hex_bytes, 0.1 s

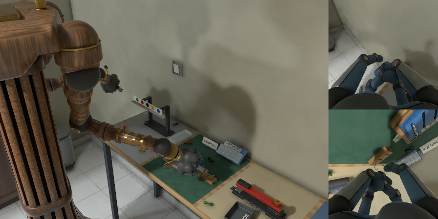R 174 986 1193, 69 67 27, 52 -72 47, 0, tips 0 20 148, 15 0 179, 0 -23 109, -15 0 179. L -340 883 1941, 25 67 70, 51 -71 49, 0, tips 0 -20 148, 15 0 179, 0 24 107, -15 0 179. Base. Camera 1059, -1 48 88, 100 2 0

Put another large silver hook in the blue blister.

800800800800800800FF5800800800800800800800800800800800800800800800800800800FF28008027F3800800800800800800800800800800800800
